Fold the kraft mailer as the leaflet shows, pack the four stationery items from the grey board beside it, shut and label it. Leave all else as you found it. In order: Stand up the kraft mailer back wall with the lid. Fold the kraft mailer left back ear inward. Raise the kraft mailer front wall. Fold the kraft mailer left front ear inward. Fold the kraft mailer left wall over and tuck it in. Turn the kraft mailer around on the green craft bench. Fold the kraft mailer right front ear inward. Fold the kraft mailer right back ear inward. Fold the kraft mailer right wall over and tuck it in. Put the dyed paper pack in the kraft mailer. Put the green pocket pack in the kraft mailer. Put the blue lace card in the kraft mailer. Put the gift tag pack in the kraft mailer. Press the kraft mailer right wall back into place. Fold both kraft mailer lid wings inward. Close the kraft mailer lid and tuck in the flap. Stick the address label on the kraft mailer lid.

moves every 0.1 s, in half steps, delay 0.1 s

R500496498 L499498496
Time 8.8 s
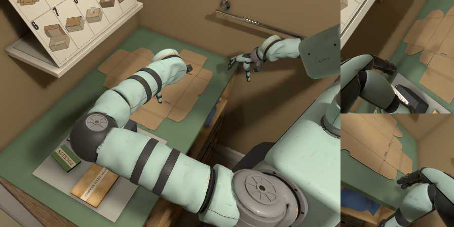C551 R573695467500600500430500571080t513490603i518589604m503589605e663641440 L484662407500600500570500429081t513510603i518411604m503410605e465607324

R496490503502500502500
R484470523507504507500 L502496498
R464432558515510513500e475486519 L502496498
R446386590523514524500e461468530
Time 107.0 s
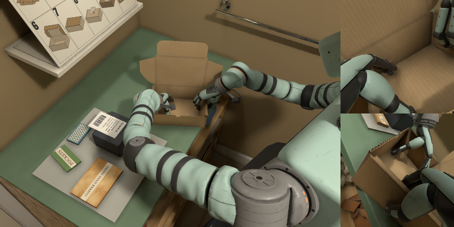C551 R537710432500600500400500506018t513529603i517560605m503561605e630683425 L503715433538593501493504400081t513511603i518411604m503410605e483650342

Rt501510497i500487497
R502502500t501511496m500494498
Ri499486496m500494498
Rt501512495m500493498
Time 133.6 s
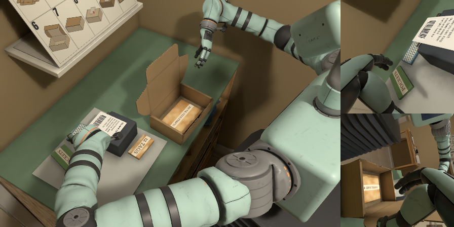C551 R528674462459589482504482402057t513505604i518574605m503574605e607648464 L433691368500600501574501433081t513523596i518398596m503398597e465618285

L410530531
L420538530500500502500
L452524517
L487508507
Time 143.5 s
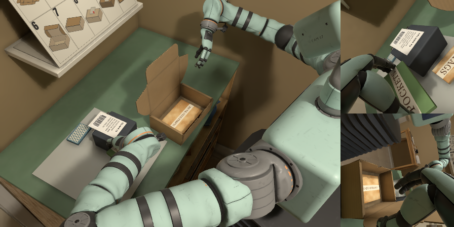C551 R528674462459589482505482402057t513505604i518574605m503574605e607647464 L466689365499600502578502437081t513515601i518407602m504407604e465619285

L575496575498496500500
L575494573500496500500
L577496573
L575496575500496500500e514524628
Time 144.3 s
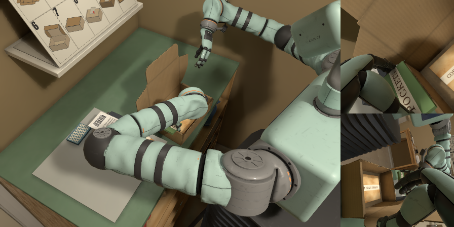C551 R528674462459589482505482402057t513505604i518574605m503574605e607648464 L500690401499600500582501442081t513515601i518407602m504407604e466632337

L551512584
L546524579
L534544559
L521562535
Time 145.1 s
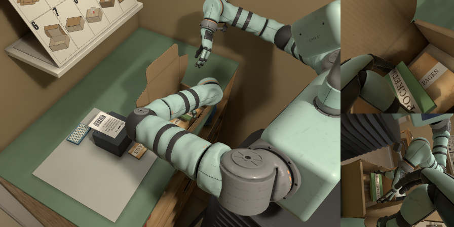C551 R528674462459589482505482402057t513505604i518574605m503574605e608648464 L514706425499600500582501442081t514514601i518406602m503406604e483646359

L499518496502500500500
hold
L499500496
hold
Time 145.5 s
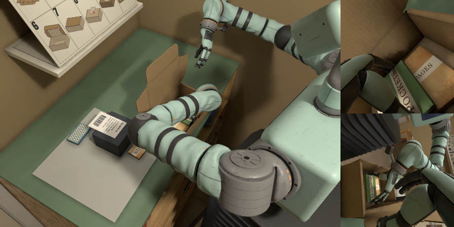C551 R528674462459589482505482402057t513505604i518574605m503574605e608648464 L514713425499600501582502442081t513514601i517406602m504407604e484649359

Lt499490502i500509503m500506501
Lt500497501i500503501m500502500
Lt500501500i500499500m500499500
Lt500502499i500499499m500499499
Lt500502499i500499499m500499499
Lt499502498i500498498m500498498
Lt500505497i500494496m500494496
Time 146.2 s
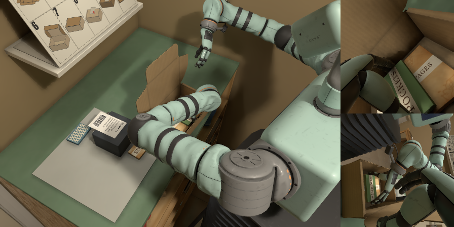C551 R528674462459589482505482402057t513505604i518574605m503574605e607648464 L514713425499600501582502442081t513517600i518404601m504405603e484649358

Lt499504497i500496497m500495496
Lt500502499m500497498
Li500501500m500500499
hold
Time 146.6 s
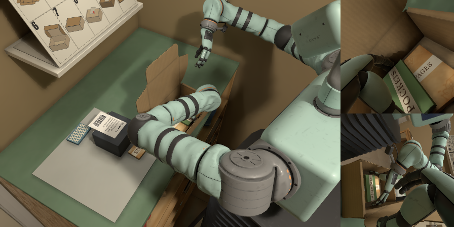C551 R528674462459589482505482402057t513505604i518574605m503574605e608648464 L514713425499600501582501442081t512521598i518400598m503400599e484649358

hold
hold
hold
L499498496
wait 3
L499466496
L497432494
L494412491e480446502
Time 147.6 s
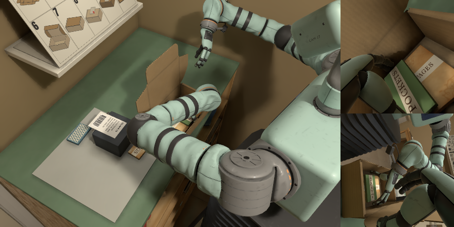C551 R528674462459589482505482402057t513505604i518574605m503574605e608648464 L514712425499600501582501442081t513521598i518401598m503400599e483648358

L493408483500498500500t500497501i500501501m500502502e475438497
L478430457500496500500t500492505i500507505m500508505
L463460432498494500500t500489506i500511507m500512506
L453478415498492498500i500513506m500512504
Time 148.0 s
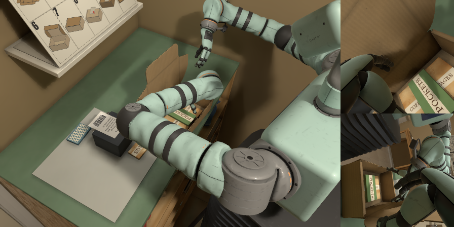C551 R528674462459589482505482402057t513505604i518574605m503574605e608648464 L511693420499600502582502443081t513518600i518402599m504403601e477637356

L450486410498492498500t500493503i500513504m500512502
L446488411498492500500t500495501i500505501m500506500
L443492415498492500500t500497501i500503500m500504500
L434496421498492498500t500496500i500502499
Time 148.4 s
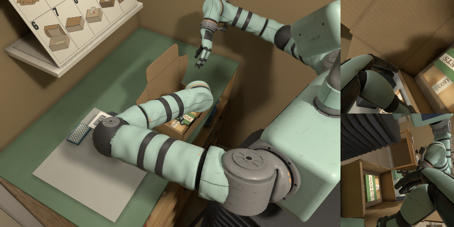C551 R528674462459589482505482402057t513505604i518574605m503574605e608648464 L500690402499600501585501448078t513508604i518417606m504417605e467632339

L427496426498492498500t500496501i500501500
L423498429498492500500t500491501i500504501m500503500
L424500431498494500500t500499500i500501500m500501500
L424498433500494500500t500497500i500503500m500502500
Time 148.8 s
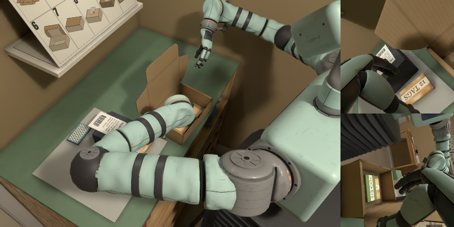C551 R528674462459589482505482402057t513505604i518574605m503574605e608648464 L485689386500600501588500453071t513502605i518419605m504419605e461629317

L422496444500494500500t500502499i500498499m500499500
L417496481i500498500
L410498521498496500500
L408498538
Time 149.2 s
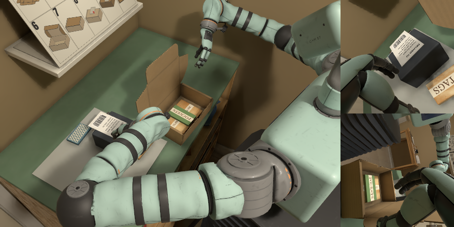C551 R528674462459589482504482402057t513505604i518574605m503574605e608648464 L467689376501600500590500456069t513501605i518420605m504420605e461624298

L408496542
L410496542502498502500
L410496542e497506537
L408496540502498502500
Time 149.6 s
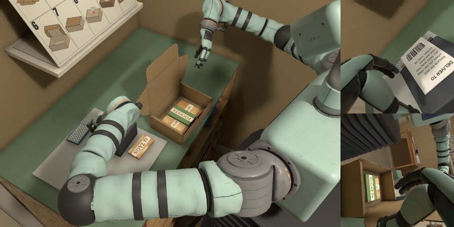C551 R528674462459589482505482402057t513505604i518574605m503574605e607648464 L446690385501600499590499457071t513502604i518419605m504419605e461625302

L410496540
L410496542500498502500
L414500541
L439528530500498502500
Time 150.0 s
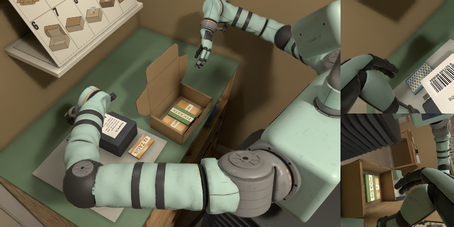C551 R528674462459589482504482402057t513505604i518574605m503574605e608648464 L425689394501600499591499458071t513502604i518419605m504419605e461627312

L468554516
L491540506
L500512502
hold
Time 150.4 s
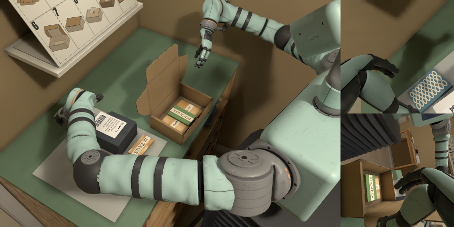C551 R528674462459589482505482402057t513505604i518574605m503574605e608648464 L416698398501600499591499459071t513502604i518419605m504419605e462633320

hold
hold
hold
hold
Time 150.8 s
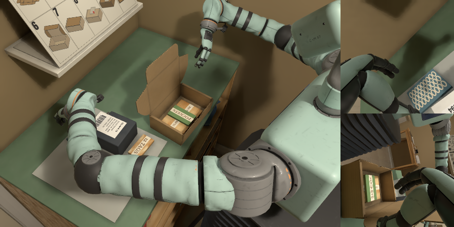C551 R528674462459589482504482402057t513505604i518574605m503574605e608648464 L416698398501600500591499459071t513502604i518419605m504419605e462634321

L504496501
hold
hold
hold
L502540498
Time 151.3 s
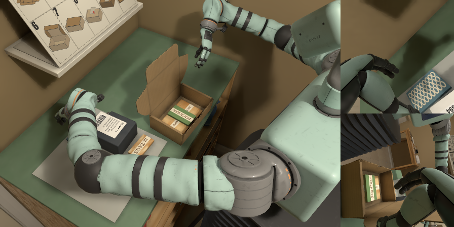C551 R528674462459589482505482402057t513505604i518574605m503574605e608648464 L416698399500600499591499459071t513502604i518419605m504419605e462634321

L500578498
L500574498502502500500
L502552498e508526519
L504526497
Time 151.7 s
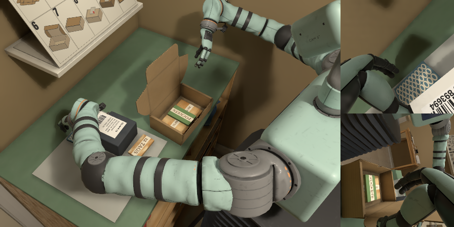C551 R528674462459589482504482402057t513505604i518574605m503574605e608648464 L416710399501600500591499459071t513502604i518419605m504419605e464641324

hold
hold
hold
hold
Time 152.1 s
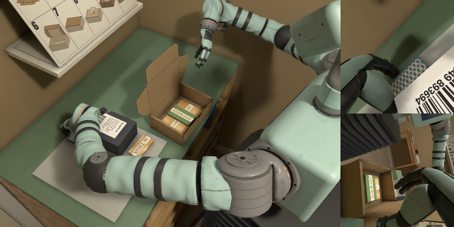C551 R528674462459589482505482402057t513505604i518574605m503574605e608648464 L416714399501600500591499458071t513502604i518419605m504419605e464642324

hold
hold
L502496498
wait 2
L502496498t500496500i500502500m500503500
Lt500491500i500508500m500509500
Lt500487500i500511500m500512500
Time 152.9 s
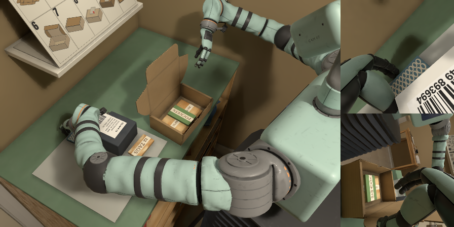C551 R528674462459589482505482402057t513505604i518574605m503574605e608648464 L416714399501600500591499458067t513500604i518420605m504421605e464642324

Lt500487500i500511500m500512500
Lt500488500i500511500m500512500
Lt500499500i500499500m499500500
Lt500492499i500503499m500501499
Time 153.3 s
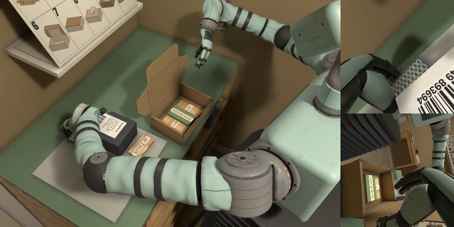C551 R528674462459589482505482402057t513505604i518574605m503574605e608648464 L416714399501600500591499458048t513492605i518431606m504432606e464642324

Lt501483498i500507499m500503499
Lt501480497i500512499m500507499
hold
Lt501480497i500514499m500509499
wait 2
L502484500
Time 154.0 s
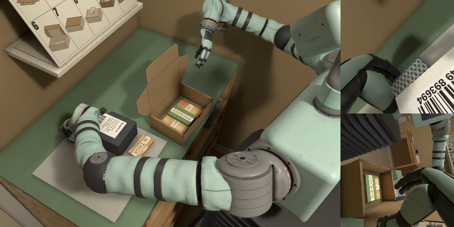C551 R528674462459589482505482402057t513505604i518574605m503574605e608648464 L416714399501600500591499458047t513490604i518431605m503431605e464642324

L502468500
L504448497
L504434497
L502454498
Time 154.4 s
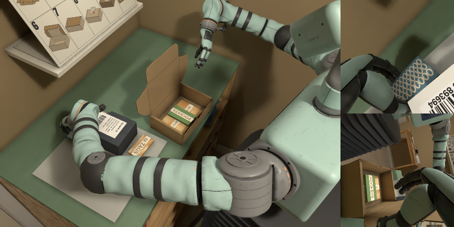C551 R528674462459589482505482402057t513505604i518574605m503574605e608648464 L416708399501600500591499459047t513490604i518431605m503431605e463639322

L502482498
hold
hold
L502450500
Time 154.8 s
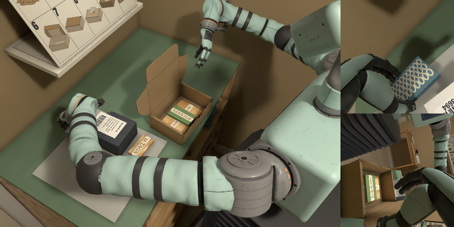C551 R528674462459589482505482402057t513505604i518574605m503574605e608648464 L416702398501600500591499458047t513490604i518431605m503431606e462636321

L509410496
L543430480
L577468465
L594490458498502498500e497478452
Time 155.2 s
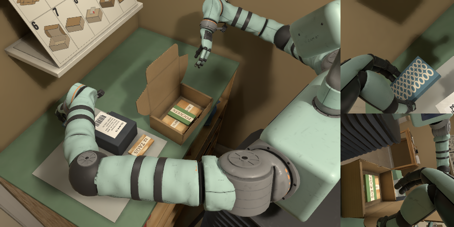C551 R528674462459589482505482402057t513505604i518574605m503574605e608648464 L420690397500600500591500458047t513490604i518431605m503431606e461629316

L599496455498504498500e499480453
L601498454e502486457
L604498456500502498500e503492461
L604500456500502498500e503492471
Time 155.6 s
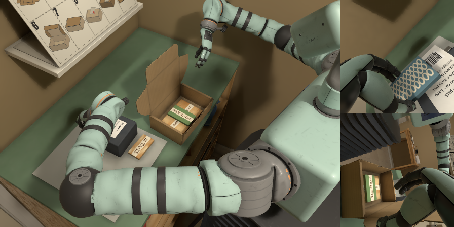C551 R528674462459589482505482402057t513505604i518574605m503574605e608648464 L440689388500600500590500457047t513490604i518431605m503431606e461625305

L603500454498504498500
L603498454
L603498462500502498500
L596498500500504498500
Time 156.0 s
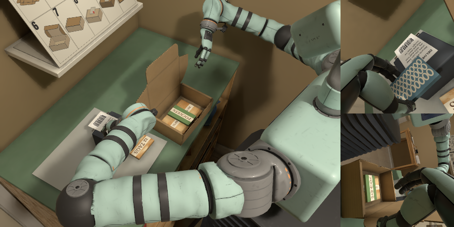C551 R528674462459589482505482402057t513505604i518574605m503574605e607648464 L462689378500600500589500455047t513490604i518431605m503431606e461624298

L589500542498506498500
L586500565498506498500
L585498571500506498500e508520617
L585496571500506498500
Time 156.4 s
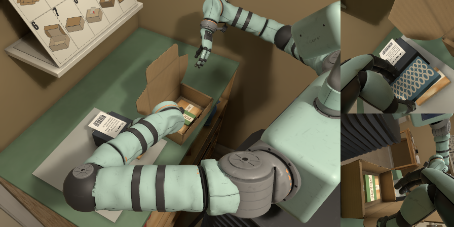C551 R528674462459589482504482402057t513505604i518574605m503574605e607648464 L482690384500600500588500452047t513490604i518431605m503431606e461629313

L583496570500506500500
L575498575500506500500
L565500583502508500500
L558502589502510500500
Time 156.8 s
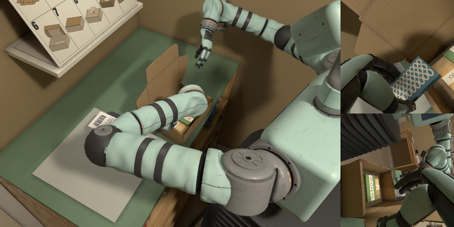C551 R528674462459589482505482402057t513505604i518574605m503574605e608648464 L499690401501600499585499448047t513490604i518431605m503431606e466631338

L552508590502510500500
L543528577
L534548559502504500500
L515560524
